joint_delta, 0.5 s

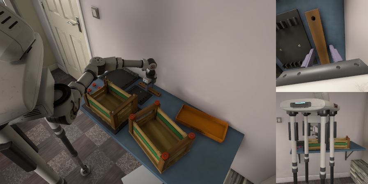R joints -62 90 103 66 84 78 -123, 793 310 12, -1 0 -100, 87 49 -1, 50. Torso joints 620. Base. Camera 406 -526 873, 24 67 -70, 95 -33 1

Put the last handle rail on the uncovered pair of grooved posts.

R501499504502505496497450 B500500500
